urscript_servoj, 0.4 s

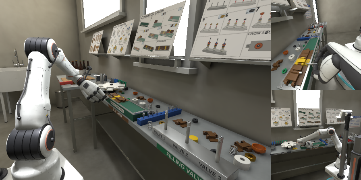R joints -49 21 96 -86 116 148, 553 216 45, 65 -27 -71, -37 -93 1, 0, tips 25 52 154, 27 78 157, 9 64 89, -14 61 80, -31 59 72. Torso joints 267. Base. Camera -38 -573 364, 72 64 -25, 67 -75 1
servoj([-0.8526, 0.3742, 1.6786, -1.5006, 2.0253, 2.5812])
rq_move(255)
set_thumb([0.025, 0.052, 0.154])
set_index([0.027, 0.078, 0.157])
set_middle([0.009, 0.064, 0.089])
set_ring([-0.014, 0.061, 0.080])
set_little([-0.031, 0.059, 0.072])
set_torso([0.267])
set_base([0.000, 0.000, 0.0000])

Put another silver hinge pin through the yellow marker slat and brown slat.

servoj([-0.8458, 0.3873, 1.6745, -1.4909, 1.9980, 2.6032])
set_thumb([0.025, 0.059, 0.151])
set_index([0.028, 0.070, 0.153])
set_ring([-0.014, 0.060, 0.080])
set_little([-0.030, 0.059, 0.073])
set_base([0.000, 0.000, 0.0001])
